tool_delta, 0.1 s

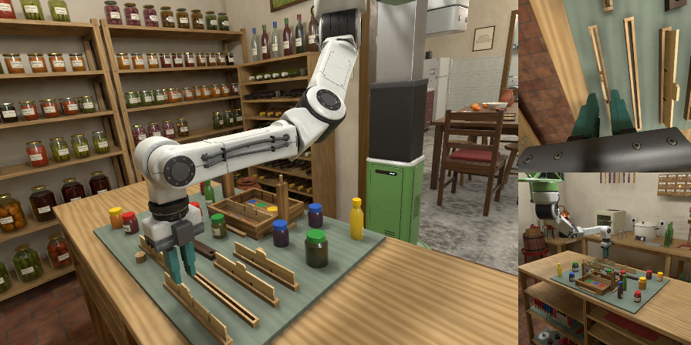R -179 331 477, 0 100 0, 74 0 67, 20. Base. Camera 430, -3 29 96, 100 9 0

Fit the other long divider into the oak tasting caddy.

R499499518500500500500 B500500500
